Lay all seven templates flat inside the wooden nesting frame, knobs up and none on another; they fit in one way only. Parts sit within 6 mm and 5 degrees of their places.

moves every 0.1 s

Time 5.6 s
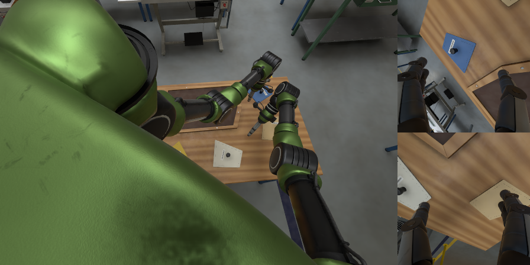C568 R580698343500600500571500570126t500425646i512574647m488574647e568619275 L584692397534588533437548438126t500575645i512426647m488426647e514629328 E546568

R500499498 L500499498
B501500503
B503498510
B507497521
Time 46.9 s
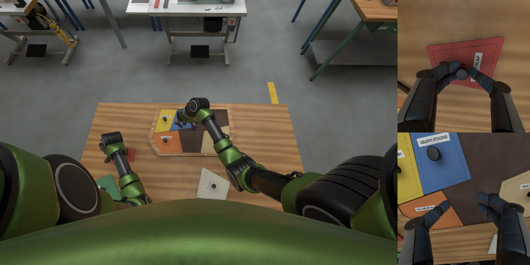C566 R483709350500600499600500495049t500466645i512532646m488532647e542650273 L388724317505600500401505511013t500516646i512485647m488485646e448654243 E500566

R533499424501477500500 L501479499t500490496i500504498m500504498
R533500424500477500500 L500473499t500490496i500506498m500506498
R534500424500478500500 L500470499i500506498m500506498
R534501424500478500500 L500472499i500507498m500507498
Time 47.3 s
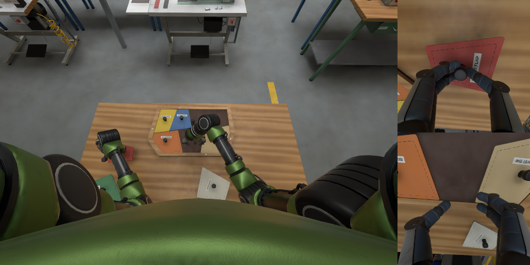C566 R494709325500600501598500521048t500466645i512532646m488532647e553654252 L388716317505600500401505510009t500511644i512485646m488485646e448654242 E500566

R534501424500478499500 L501481499
R534501425500477499500 L501490499
R534501425500477498500
R534502426500478498500
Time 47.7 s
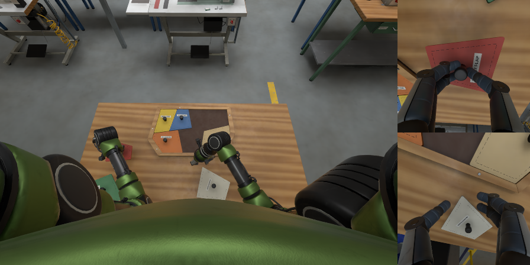C566 R506709300500600502589499545048t500466645i512532646m488532647e564652233 L388711317505600500401505511008t500511644i512486646m488486646e448654242 E500566

R533503429500479498500
R532503434500480498500
R527505446501483498500
R521507459501487498500
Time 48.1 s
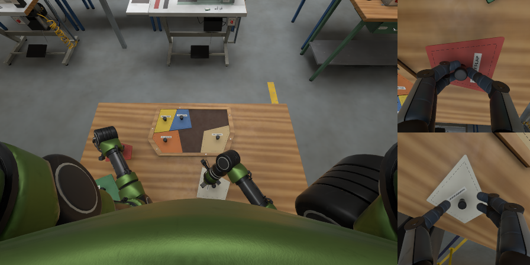C566 R516710278502600503576496565048t500466645i512532646m488532647e577646217 L387711317505600500401505511008t500511644i512486646m488486646e448654243 E500566

R512508476
R505508490
hold
R500503500
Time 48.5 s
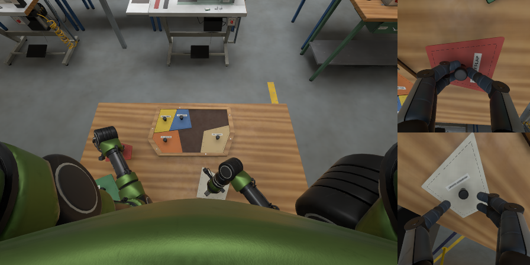C566 R519712272503600504572495570048t500466645i512532646m488532647e581644214 L387711317505600500401505511008t500511644i512486646m488486646e448654243 E500566

hold
hold
hold
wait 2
R499501500
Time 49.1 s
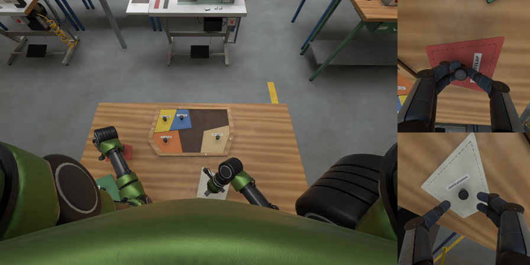C566 R519713272503600504572495569048t500466645i512532646m488532647e581644214 L387711317505600500401505511008t500511644i512486646m488486646e448654242 E500566

Lt500494498i500507497
hold
hold
L507499504500503500500
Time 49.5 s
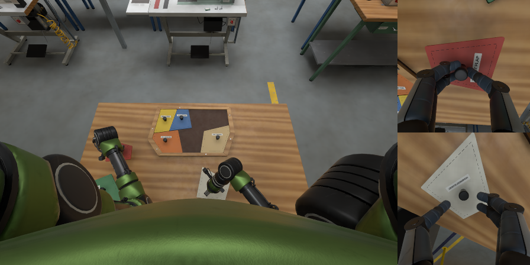C566 R519713273503600504572495569048t500466645i512532646m488532647e581644214 L388711317505600500401505511008t500512645i512486646m488486646e448654242 E500566

L516498510500508501500
L532497519500515502500
L546497528500522503500
L559497535501527502500
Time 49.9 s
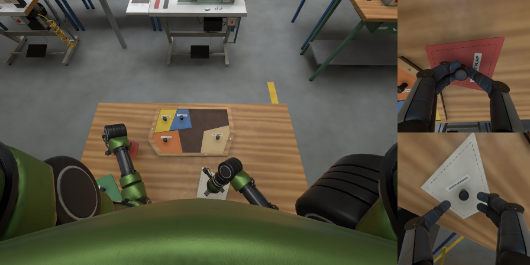C566 R519713273503600504572495569048t500466645i512532646m488532647e581644214 L398711324502600499404503529008t500512645i512486646m488486646e448654241 E500566

L566497539501530502500
L570496541501531501500
L571497541501531500500
L572497541501531500500
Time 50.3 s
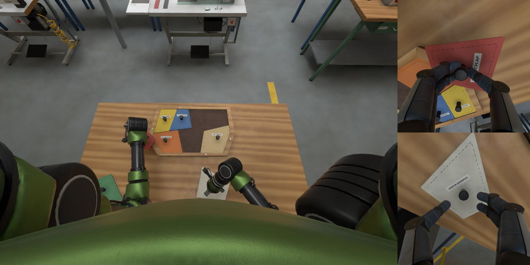C566 R519713273503600504572495569048t500466645i512532646m488532647e581644214 L421710338500600499420501560008t500512645i512486646m488486646e445654242 E500566

L572497541501530499500
L573497540501529499500
L573497539501528499500
L573497538501527499500
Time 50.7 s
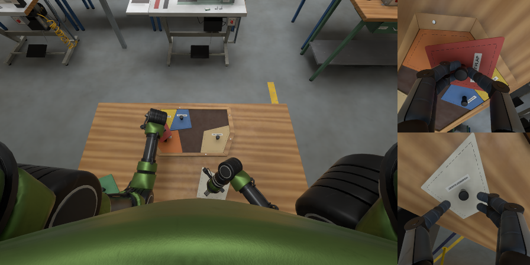C566 R519713272503600504572495569048t500466645i512532646m488532647e581644214 L445709352499600499445500583008t500512645i512486646m488486646e445654251 E500566

L573497538500527499500
L574498538500526499500
L574498538500525498500
L574499537499524498500
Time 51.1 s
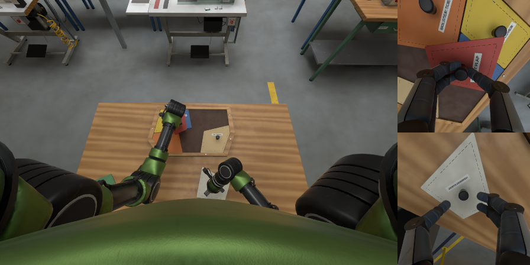C566 R519713272503600504572495569048t500466645i512532646m488532647e581644214 L467709363499600499469501595008t500512645i512486646m488486646e449653264 E500566

L574500536498524499500
L572503534496522499500
L567507531495520499500
L548516522496514499500
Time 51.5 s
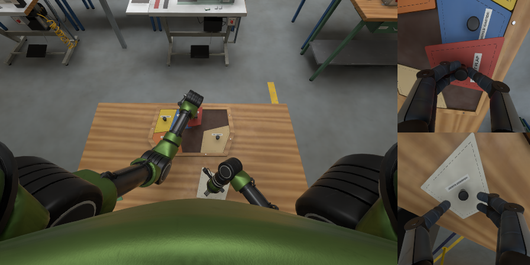C566 R519713272503600504572495569048t500466645i512532646m488532647e580644214 L493711376498600494497506600008t500512645i512486646m488486646e458647281 E500566

L527524512
L510524504
L502517501
hold
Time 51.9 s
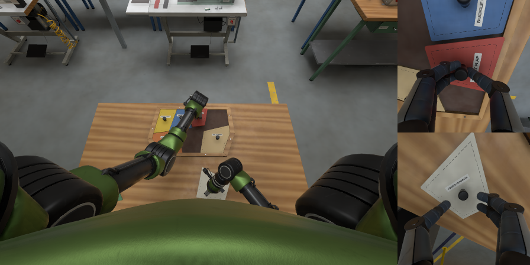C566 R519713272503600504572495569048t500466645i512532646m488532647e580644213 L498718378499600493501507600008t500512645i512486646m488486646e463643288 E500566

hold
hold
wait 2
L499502499501500499500
L499505499503500499500
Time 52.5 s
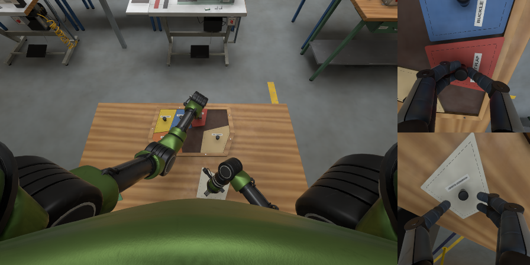C566 R519713272503600504572495569048t500466645i512532646m488532647e580644214 L498719378499600493501507600008t500512645i512486646m488486646e463643288 E500566

L499508498
L499509498
L499507500
L498505501
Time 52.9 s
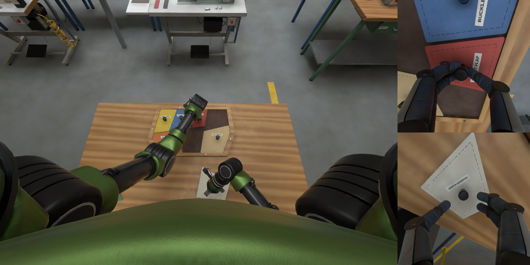C566 R519713272503600504572495569048t500466645i512532646m488532647e581644214 L498722378500600495501505600008t500512645i512486646m488486646e463644288 E500566

L497502502
L496501501
L497501500t500494498m500507497
L498502500
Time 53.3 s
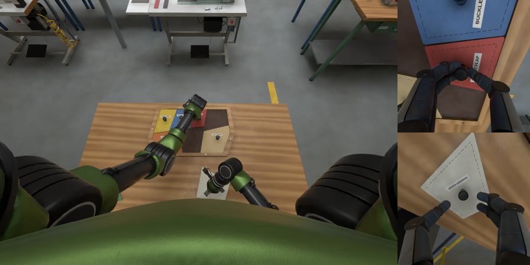C566 R519713272503600504572495569048t500466645i512532646m488532647e580644214 L497723379500600496501504600008t500512645i512486646m488486646e462643288 E500566

hold
hold
hold
hold
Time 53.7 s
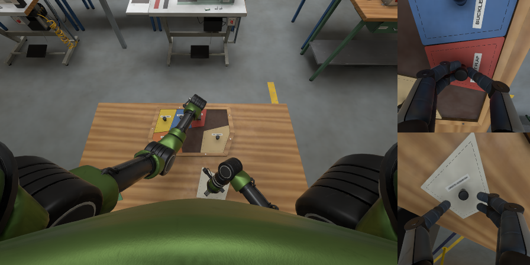C566 R519713272503600504572495569048t500466645i512532646m488532647e580644214 L497723380500600496501504600008t500512645i512487646m488487645e462643289 E500566

R499508500t500504500i500495500m500495500 Lt500497499i500503499m500503499
R498516499500500499500 L500499499t500501500i500501500m500501500
R498523499t500505500m500495500 Lt500502500i500499500m500499500
R499525499t500504500i500495500m500495500 Lt500503500i500497500m500497500
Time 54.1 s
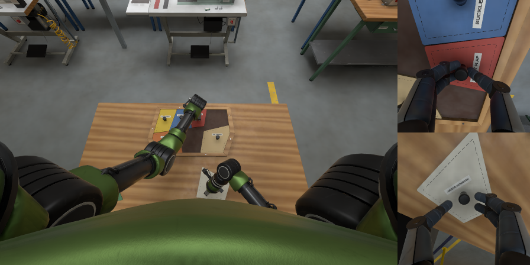C566 R519717273504600503572495569041t500470645i512528646m488528647e580644215 L497723379500600495501505600010t500513645i512486646m488486646e462643289 E500566

R500522499t500504500i500495500m500495500 Lt500504500i500496500m500496500
R500516499t500504500m500495500 L499498499t500510500i500491500m500491500
R499509499t500504500i500496500m500495500 L499496499t500520500i500482500m500483500
Rt500504500i500496500m500495500 L499492499t500517501i500486501m500486501
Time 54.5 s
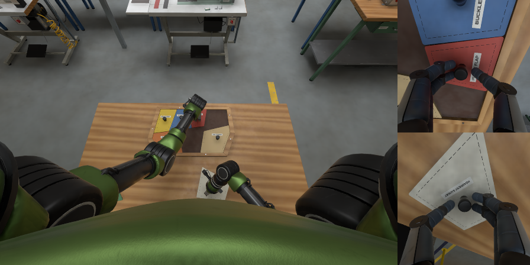C566 R519724272504600503572495569030t500475645i512523646m488521647e579645216 L497723379500600496501504600036t500527645i512473646m488474646e462643288 E500566

Rt500504500i500496500m500495500 L500480499t500511501
Rt500504500i500496500m500495500 L497469497t500503500
Rt500504500i500496500m500495500 L480465488501496500500
Rt500504500i500496500m500495500 L459468475502492500500
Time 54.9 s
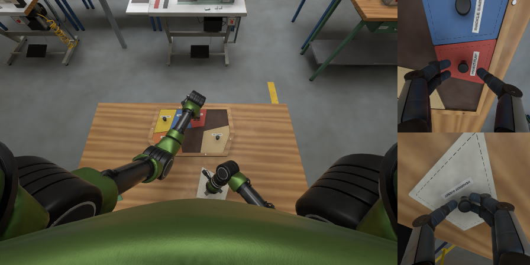C566 R519724272504600503572495569020t500480645i512518646m488516647e579645216 L494713377500600496499504600047t500533645i512468647m488468647e460645285 E500566

Rt500504500i500496500m500495500 L441477464503487500500
Rt500504500i500496500m500495500 L431485458503484500500
Rt500504500i500496500m500497500 L428492456502482500500
R499499499t500499500i500496500m500500499 L427496455501481500500
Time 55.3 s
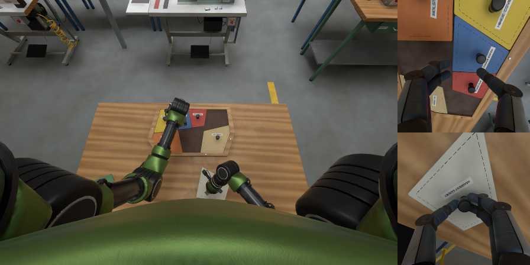C566 R519724272504600503572495569013t500483645i512515647m488513647e580645216 L472708364501600500481500598047t500533645i512468647m488468647e451652267 E500566

R500495499t500501500i500500501m500498499 L429498455500481501500
R500489500t500504499i500498499m500495498 L429499454499480501500
R500480499t500509497i500496498m500493498 L430500453499479501500
R500473499t500510496i500493497m500492498 L430500452499478500500
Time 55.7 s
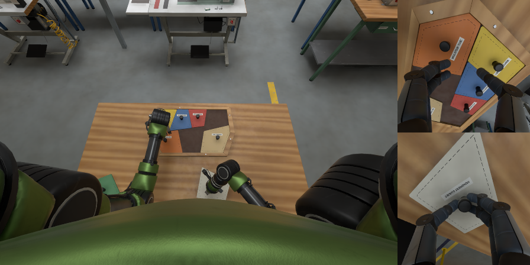C566 R519720272504600504572495569010t500485645i512514646m488510646e580645216 L448708349501600500459501591047t500533645i512468647m488468647e444654250 E500566

R500471499i500493497 L430500451499477500500
R500473499i500493497m500493498 L431500450499476500500
R500482499 L432500449499475501500
R500490499 L433501449498475501500
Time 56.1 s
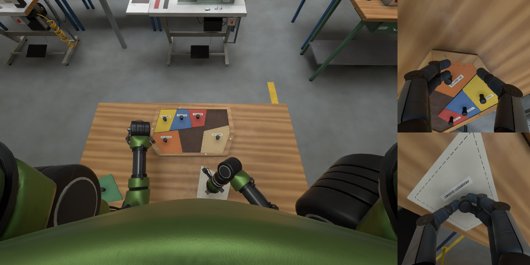C566 R519712273504600504572495569008t500486644i512513646m488509646e581644215 L425708333502600499435502576047t500533645i512468647m488468647e446654235 E500566

L434501448498474501500
L435501446497473500500
L437501444497472500500
L438501442497472500500
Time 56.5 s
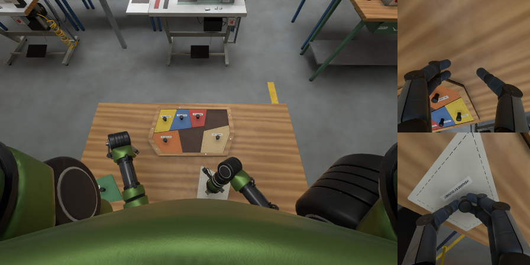C566 R519711272504600504572495569007t500486644i512513646m488509646e581644215 L404708314504600498415505553047t500533645i512468647m488468647e453652229 E500566

L441501440497472500500
L444501437498473500500
L447502433499473501500
L451502431500474502500
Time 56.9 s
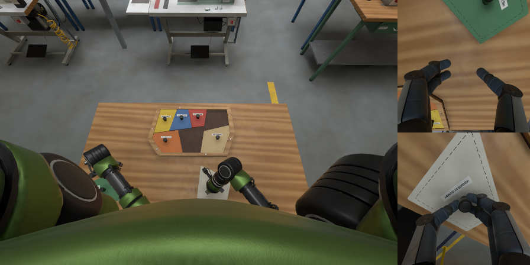C566 R519711272504600504572495569007t500486644i512513646m488509646e581644215 L385708293506600498403506524047t500533645i512468647m488468647e461651231 E500566

L456503431500475502500
L461504433500477501500
L469507443500481500500
L477509456500485500500
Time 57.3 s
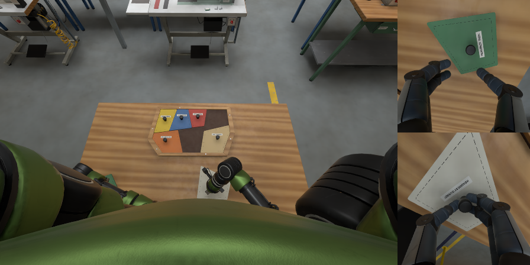C566 R519711273504600504572495569007t500486644i512513646m488509646e581644215 L374709274505600500400505501047t500533645i512468647m488468647e467651238 E500566

L487510474
L494509488
hold
hold
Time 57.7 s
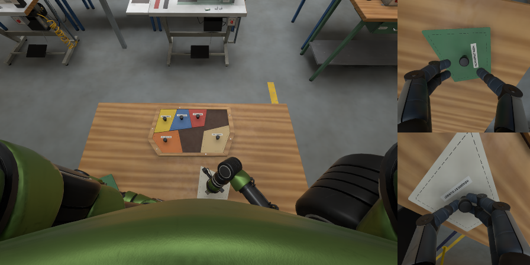C566 R519711273504600504572495569007t500486644i512513646m488509646e581644215 L371712268506600501400506493047t500533645i512468647m488468647e467651241 E500566

L500501500
hold
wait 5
L501500500
hold
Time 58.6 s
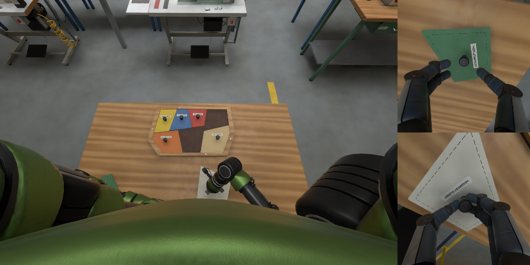C566 R519711273504600504572495569007t500486644i512513646m488509646e581644215 L371713268505600500400505493047t500533645i512468647m488468647e467651241 E500566

hold
hold
R497499506500504500500
R492498515500509501500
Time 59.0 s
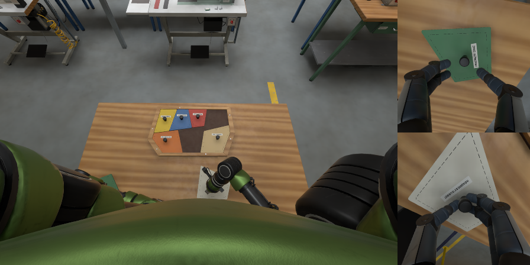C566 R519711273504600503572495569007t500486644i512513646m488509646e581644215 L371713268505600500400505493047t500533645i512468647m488468647e467651241 E500566

R485497530500518501500
R479496543499526502500
R473495555499532502500
R470494562499535502500
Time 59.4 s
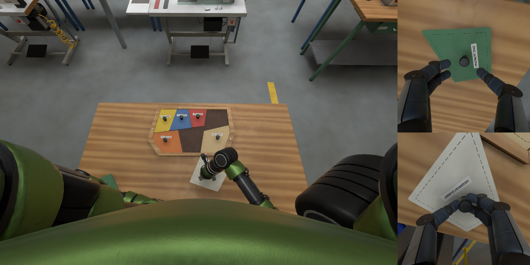C566 R511710288503600501590497543007t500486644i512513646m488509646e573648221 L371713268505600501400505493047t500533645i512468647m488468647e467651241 E500566

R469495565500537502500
R469495566500537502500t500506498i500492497
R470496567501537501500
R470497567501536500500
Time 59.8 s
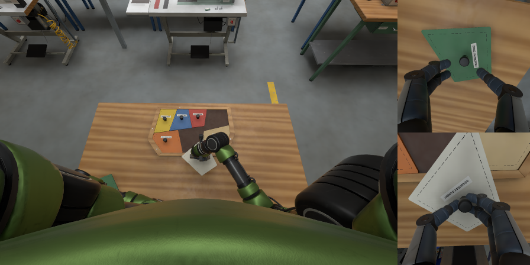C566 R500709310502600499600498501007t500486644i512513646m488509646e563653235 L371713268505600500400505493047t500533645i512468647m488468647e467651240 E500566

R471498567501535499500
R471500566501535498500
R472504563501533497500
R475510557502529495500
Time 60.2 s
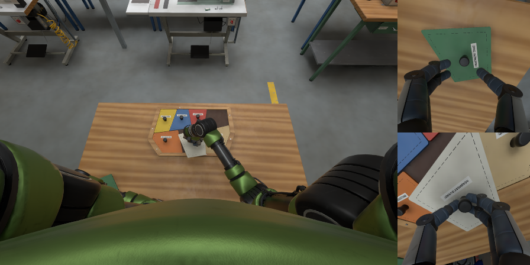C566 R491710333504600498592495462007t500486644i512512646m488509646e553654252 L371713268505600500400505493047t500533645i512468647m488468647e467651240 E500566

R483518539502520496500
R491524519
R498523504
R500516499
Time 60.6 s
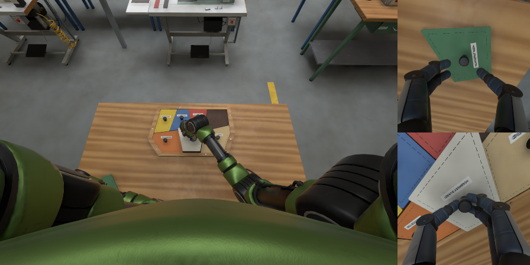C566 R487717340507600498586493450007t500486644i512512646m488509646e547653261 L371713268505600500400505493047t500533645i512468647m488468647e467651240 E500566

hold
hold
hold
R501500499
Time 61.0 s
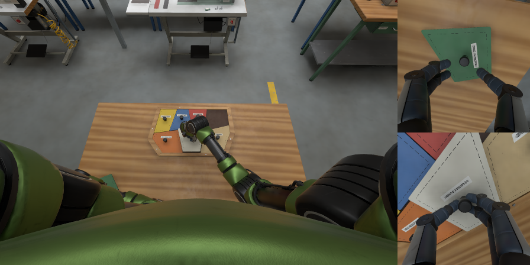C566 R487719340507600499586493450007t500486644i512512646m488509646e547653261 L371713268505600500400505493047t500533645i512468647m488468647e467651240 E500566

hold
hold
hold
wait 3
R501501498500501500500
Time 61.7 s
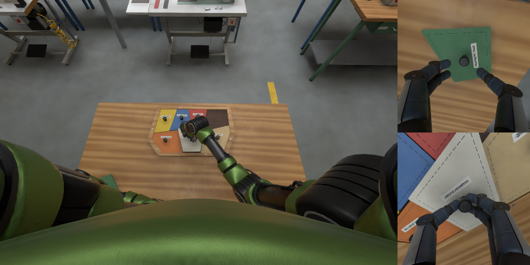C566 R487719340507600499586493450007t500486644i512512646m488509646e547653261 L371713268505600500400505493047t500533645i512468647m488468647e467651240 E500566

R502504498
R502507497
R501508498
R500507499500500501500
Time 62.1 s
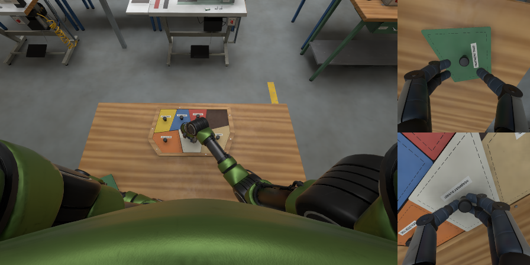C566 R488721340507600498586493449007t500486644i512512646m488509646e547653261 L371713268505600500400505493047t500533645i512468647m488468647e467651240 E500566

R500505499
R500502499
R500501499
R500501499
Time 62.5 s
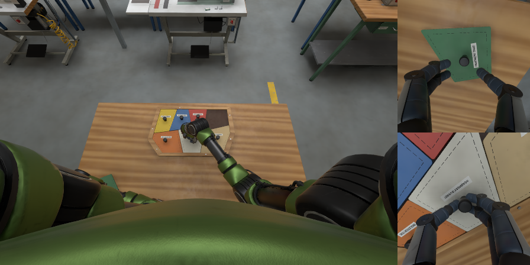C566 R487723340506600498586494449007t500486644i512512646m488509646e547653261 L371713268505600500400505493047t500533645i512468647m488468647e467651240 E500566

R500501499
R500501499
hold
hold
Rt500505499i500494498m500497499 L500508498t500496501i500505500m500504500
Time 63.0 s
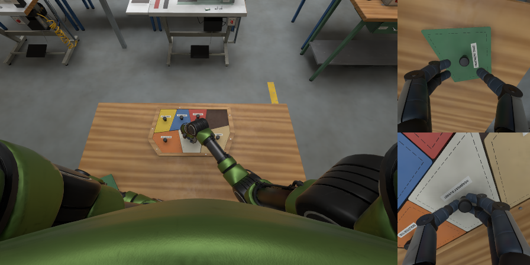C566 R487723340506600498586494449007t500486644i512512646m488509646e547653261 L371713268505600500400505493047t500533645i512468647m488468647e467651240 E500566

R501499499t500502499i500498499m500499499 L499516496m500505500
Rt500499500i500501500m500501500 L499524496t500495500i500505500m500505500
Rt500498500i500502500m500502500 L499526497t500494500i500506500m500505500
Rt500497500i500503500m500503500 L500523498t500494500i500506500m500505500
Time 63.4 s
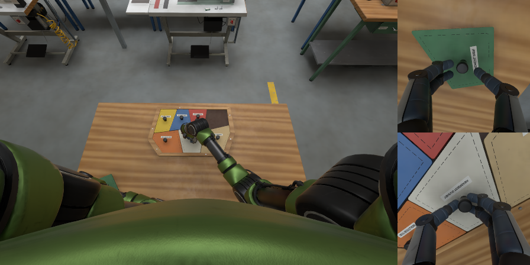C566 R487723340506600498586494449010t500485645i512514646m488510646e547653261 L371719267506600500400506493037t500528646i512474647m488473647e466652241 E500566

R500498499t500496500i500504500m500505500 L501517498t500495500i500506500m500505500
R501496499t500487500i500513500m500518500 Lt500494500i500506500m500505500
R501492499t500484501i500517500m500521500 Lt500494500i500506500m500505500
R500480499t500487501i500514500m500517500 Lt500494500i500506500m500505500
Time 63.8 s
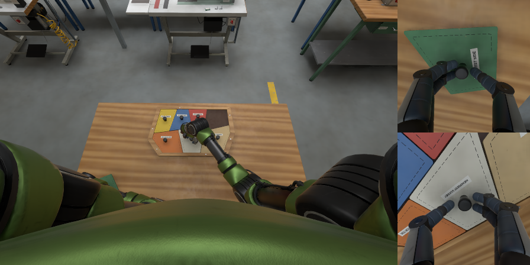C566 R487722340506600498586494449039t500471645i512527646m488527647e547653261 L371724267505600500400505493022t500520646i512481647m488480647e466652241 E500566

R502469498 L501500499t500494500i500506500m500505500
R520462494500499501500m500503500 Lt500494500i500506500m500505500
R544463488500497503500 Lt500494500i500506500m500505500
R564468482500496504500 Lt500497500i500500499m500505500
